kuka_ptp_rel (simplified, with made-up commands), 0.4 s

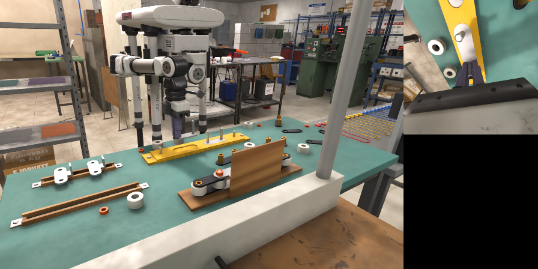R joints 94 98 -83 107 -80 94 -72, 606 -310 79, 0 0 -100, 100 -9 0, 10. Torso joints 586. Base. Camera 1289 -702 399, -75 54 -38, 58 81 2

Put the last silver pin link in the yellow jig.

PTP_REL {A1 0.10, A2 -0.54, A3 -0.78, A4 0.33, A5 -0.72, A6 -0.61, A7 0.07}
GRIP(0.0)
